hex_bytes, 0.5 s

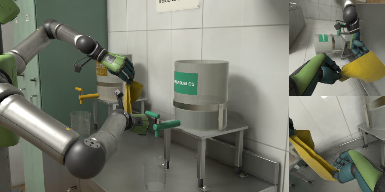R -45 343 1242, -27 44 86, 95 0 30, 13, tips 16 31 124, 21 60 125, 4 59 125, -12 60 122, -28 61 109. L -66 171 1284, 57 69 44, -61 0 79, 0, tips 15 -37 125, 21 -51 126, 4 -49 126, -12 -47 122, -27 -49 109. Camera 481, 0 18 98, 100 1 0

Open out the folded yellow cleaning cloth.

8037F3804800800800FFF7F984E80180079C8038007A18007FF7908027FD79B801800800800800800800FFF800800800800800800800800800800800800800800800
